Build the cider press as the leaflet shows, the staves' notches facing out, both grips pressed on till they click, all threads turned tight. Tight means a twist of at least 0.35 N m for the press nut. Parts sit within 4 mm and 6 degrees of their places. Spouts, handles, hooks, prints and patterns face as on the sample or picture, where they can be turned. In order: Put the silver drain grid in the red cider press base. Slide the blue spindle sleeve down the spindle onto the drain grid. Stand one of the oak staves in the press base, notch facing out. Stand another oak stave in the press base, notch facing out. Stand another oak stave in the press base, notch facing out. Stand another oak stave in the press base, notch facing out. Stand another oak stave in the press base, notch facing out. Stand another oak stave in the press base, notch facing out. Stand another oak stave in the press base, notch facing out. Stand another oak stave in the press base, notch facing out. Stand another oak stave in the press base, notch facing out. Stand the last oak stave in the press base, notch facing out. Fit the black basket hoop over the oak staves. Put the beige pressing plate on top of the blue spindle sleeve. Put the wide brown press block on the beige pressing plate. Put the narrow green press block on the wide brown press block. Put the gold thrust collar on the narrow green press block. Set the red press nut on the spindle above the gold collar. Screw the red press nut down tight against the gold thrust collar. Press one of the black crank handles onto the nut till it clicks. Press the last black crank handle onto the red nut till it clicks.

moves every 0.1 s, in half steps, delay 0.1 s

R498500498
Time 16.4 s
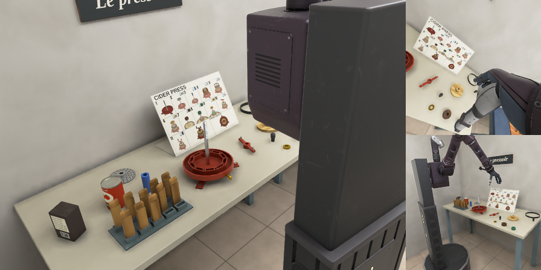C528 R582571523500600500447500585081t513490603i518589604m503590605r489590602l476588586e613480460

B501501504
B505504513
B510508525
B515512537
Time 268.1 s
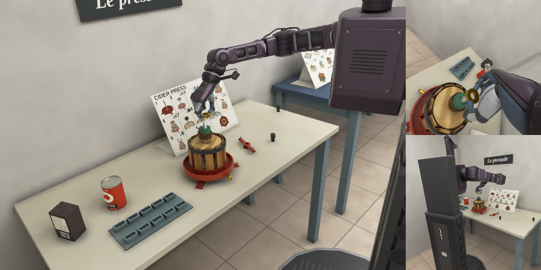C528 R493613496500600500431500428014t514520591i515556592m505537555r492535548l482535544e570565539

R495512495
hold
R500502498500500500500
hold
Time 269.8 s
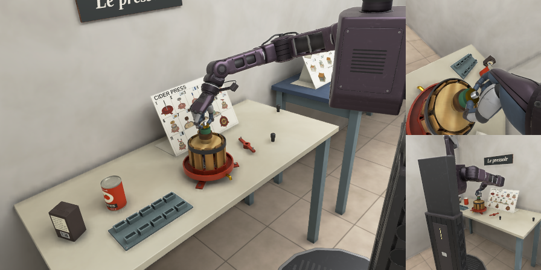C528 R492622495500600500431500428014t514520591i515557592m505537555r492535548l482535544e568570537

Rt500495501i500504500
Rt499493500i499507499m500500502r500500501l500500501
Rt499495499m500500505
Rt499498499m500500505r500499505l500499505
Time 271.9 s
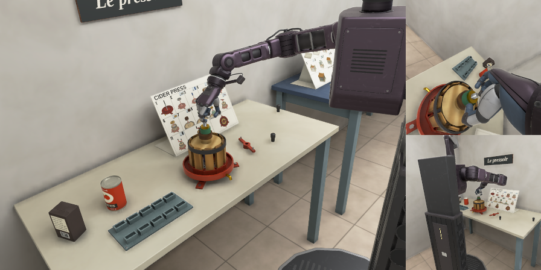C528 R499616496499600500431500428023t513515590i513565591m505536562r492533555l482533550e573567541

hold
R502500498
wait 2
Rt500499501i500500502m500500501
Rt501496507i500506509m499501510
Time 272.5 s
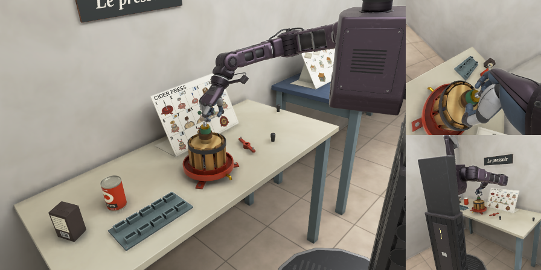C528 R501616496500600500431500428023t513515590i513565591m505536562r492533555l482533550e575567542

Rt502487512i502515513m499511528
Rt502480512i503521510m499537540
Rt500479506i506517504m501549532
Rt499487501i503507501
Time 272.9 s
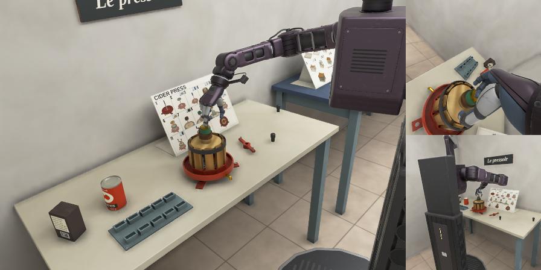C528 R501616496500600500431500428058t515499604i515584605m504556599r492533555l482533550e575567542

Rt498494499i504503500m501524502
Ri502501500
Rm500504499
hold
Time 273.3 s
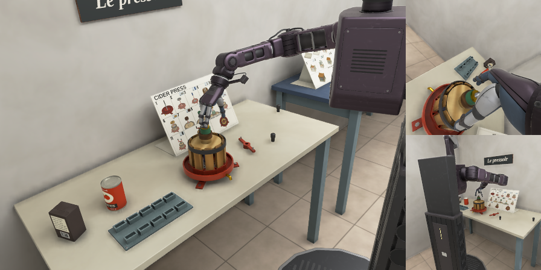C528 R501616496500600500431500428081t513490603i520589604m505590606r492533555l482533550e575567542

R506498497t500517501i500488501m500488500
R517496494m500488500
R535492491500502500500i500488500m500488500
R557488491500504498500i500490500m500488500
R570488499500506498500t500503500i501500500m500499500
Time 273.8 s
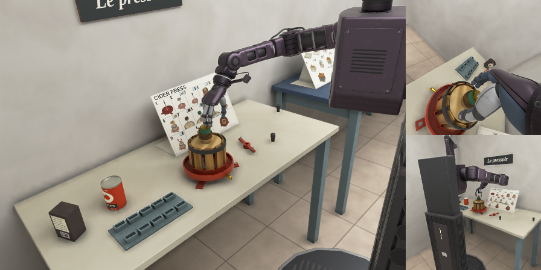C528 R504615495500600500430500428059t513506604i520577605m505578605r492533555l482533550e578567543

R572492515498506498500t500510500i500497500m500497500r500500499l500500499
R563506534498508498500t500504500i500496500m500495500r499500500l500500499
R547528554500508500500i500496500m500495500l499500500e567496520
R536552564500508500500i500496500m500495500r500500501l500500501
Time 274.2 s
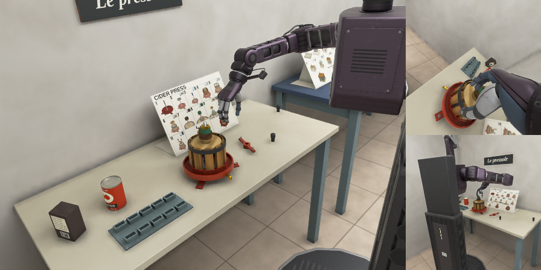C528 R518614499501600499427500432047t513513604i520572605m505572606r492533555l482533550e590565549

R531568567500508500500t500504500i500499500m500499500r500501500l501500500
R528578563500506500500t499500500i500498500m500499500l501500500
R526584563502506500500t500499500
R526584563502506500500t500498500
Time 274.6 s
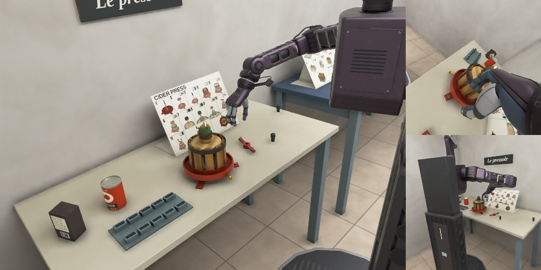C528 R524627512500600499424499436043t513513604i520569606m505568606r492534555l482533550e601568550

R528586563502506500500
R528584561502506500500
R525578557502506500500
R520564546
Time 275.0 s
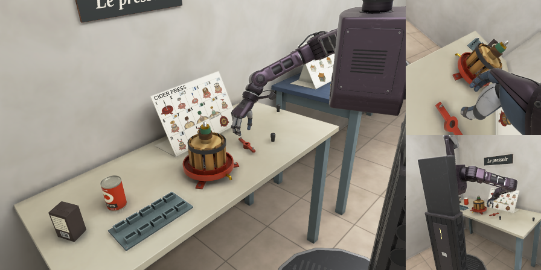C528 R530644525501600499421500439044t513512604i520568606m505568606r491534555l482533550e606574549

R514552530500504502500
R506534517
R503518506
R500506500502500500500
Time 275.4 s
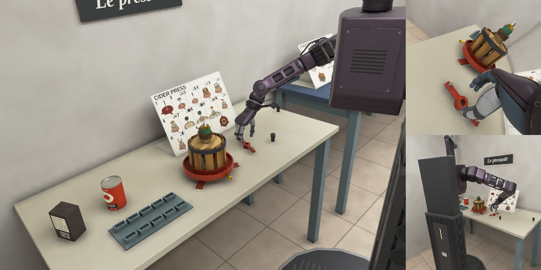C528 R533655532500600499419499441044t513512604i520568606m505568606r491534555l482533550e607579547

hold
hold
R500506498
R500516498
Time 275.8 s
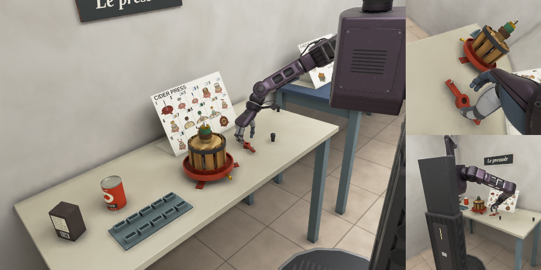C528 R533656533500600500419500441044t513512604i520568606m505568606r491534555l482533550e607579547

R500526498
R500530498t500505500i500495500m500494500e489512493
R500526500
R500518500i500495500
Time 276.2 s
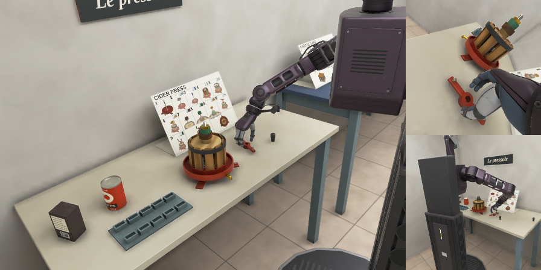C528 R533661533500600500419500441042t513512604i520567606m505567606r491534555l482533550e606582546

R500510498t500504500i500494500m500494500
Rt500504500i500494500m500494500
Ri500494500m500494500
Rt500504500i500494500m500494500
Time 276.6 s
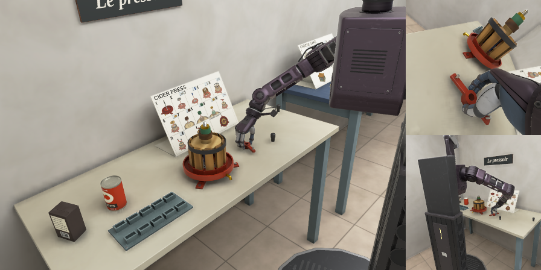C528 R533663533500600500420500441029t513518604i520559606m505559606r491534555l482533550e605583545

Rt500499500i500494500m500494500
Ri500498500m500496500
Rt501509498i499495498m500496498l500500499
Rt502520495i499493497m500495496r500500498l500500498
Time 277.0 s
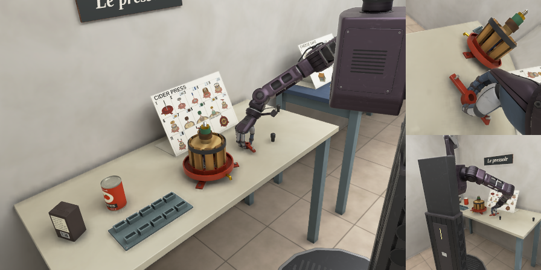C528 R533663533500600500419500441025t513517605i520554606m505553606r491534555l482533550e605583545

Rt502526492i498490496m500492495
Rt502523493r500500498l501500498
Ri498488496m499490496r500500498l501500498
R500494498r500500498
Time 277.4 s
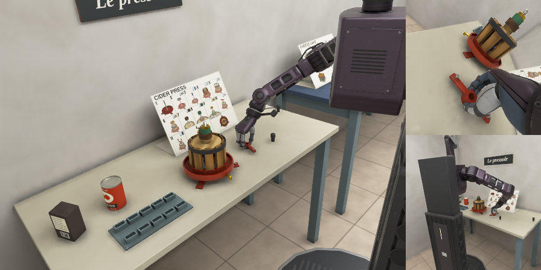C528 R533664533500600500419500441021t513521604i520555605m505554605r492534553l482533548e605583545

R498486498r500500498l500500498
R490468497500502500500
R479444495500504500500r500500498l500500498
R465420494500504500500
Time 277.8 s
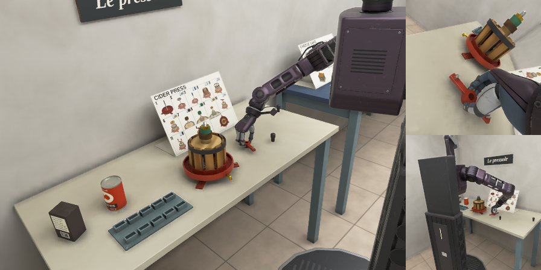C528 R532661533500600500419500441021t513521604i520554605m504553604r492534551l482533546e605582546

R455404494500506500500
R449394492500508500500m501492497r500501498l500501499
R446390491500508500500
R446392491500508500500e471452512
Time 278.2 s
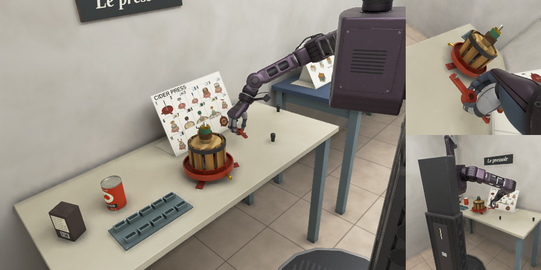C528 R524643532500600500417500445021t513521604i520554605m504553605r492534549l482533545e603574549

R446392491500508500500e465454509
R448398484500512500500m499491496r500501499l500501499e467456506
R448408472500516500500
R450424452500522500500
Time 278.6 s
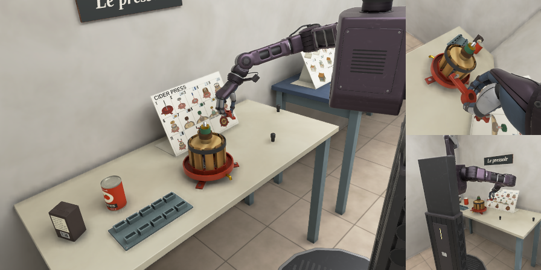C528 R513623530500600500413500450021t513521604i520554605m505553605r492535548l482534544e596565550

R451442430500528500500
R452458409500534500500
R455468397500540500500
R457476397500540500500
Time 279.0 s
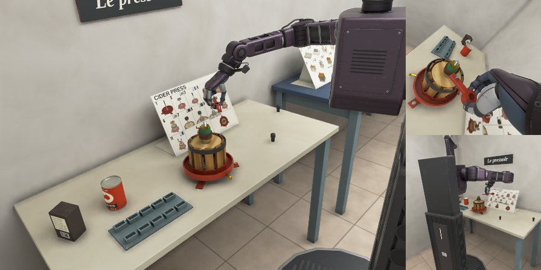C528 R503610518501600500406501467021t513521604i520554605m505553605r492535547l482535543e587560549

R458488405500536500500
R462500422498530502500
R473512443498520502500
R484514466500512500500
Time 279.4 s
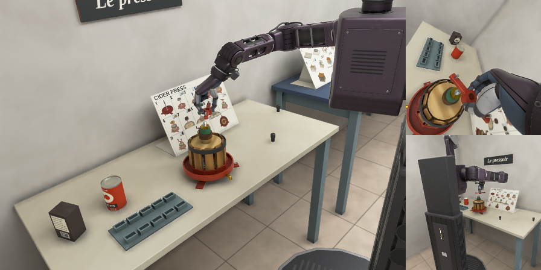C528 R495608499500600500400500491021t513521604i520554605m505553605r492535547l482535543e572562542

R492512485500504500500
R497506494
hold
hold
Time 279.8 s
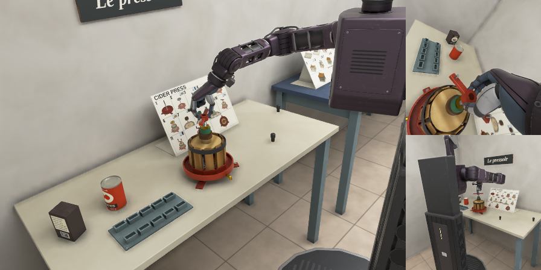C528 R492611495500600500400500496021t513521604i520554605m505553605r492535547l482535543e568564539

R502502498500502500500
R502508500500506500500
R502512502500506500500
R502512502500504500500
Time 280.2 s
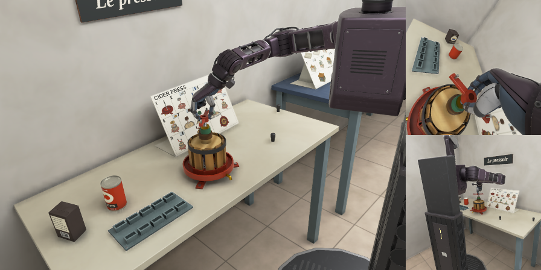C528 R492612495500600500400500498021t513521604i520554605m505553605r492535547l482535543e569565539

R502508500
hold
hold
R502502498502508500500e496494499
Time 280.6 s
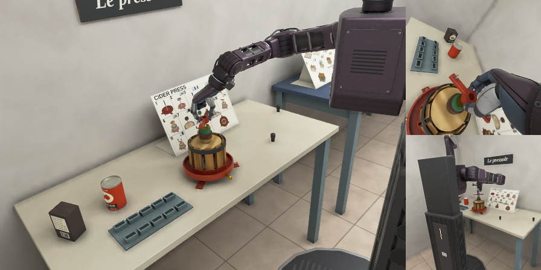C528 R492613496500600499400500499021t512521604i520554605m504553605r492535547l482535543e569566538

R502502498502516500500
R502502498500526500500
R502502498500534498500
R502504498500538498500e482498488
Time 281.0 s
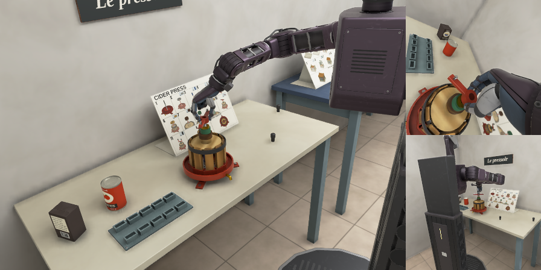C528 R492613496499600500401499512020t511521604i521554605m505553605r492535547l482535543e568566538

R502504498500538500500e476484487
R502502498500538500500t506522493i497487496m500491497r499501499e476480487
R500502498500536498500e474480485
R500502498500530498500e476484485
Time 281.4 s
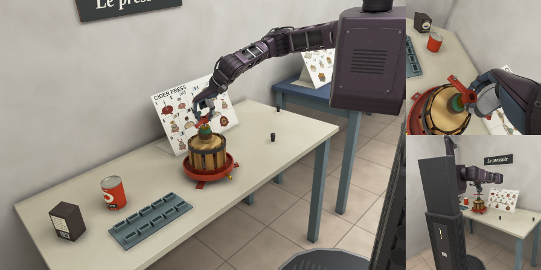C528 R492613496499600499407500538020t511521604i520554605m505553605r491536547l482535543e564564535

R500504498502524500500t504517495i499490497m500494498
Rt501506499i500497499m500498499e489494491
Rt499499500i500501500m500501500
Rt500497500i500504500m500504500
